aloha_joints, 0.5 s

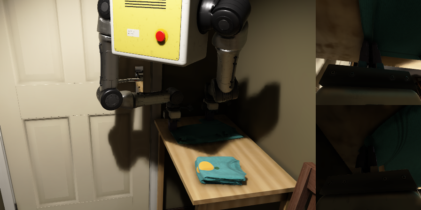R joints 30 -6 -35 49 12 -76 76, 517 -21 795, 1 1 -100, -71 -70 -1, 4. L joints -6 8 -33 98 3 -89 -11, 299 91 794, 0 0 -100, -71 -71 0, 5. Torso joints 682. Base. Camera -854 -531 1438, 79 49 -37, 53 -85 2
[-0.106, 0.137, -0.575, 1.710, 0.057, -1.546, -0.199, 0.05, 0.516, -0.109, -0.609, 0.848, 0.213, -1.334, 1.326, 0.04, 0.682, 0.000, 0.000, 0.000]

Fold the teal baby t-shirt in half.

[-0.116, 0.134, -0.584, 1.708, 0.047, -1.538, -0.191, 0.07, 0.500, -0.098, -0.611, 0.874, 0.211, -1.347, 1.328, 0.06, 0.682, 0.000, 0.000, -0.001]
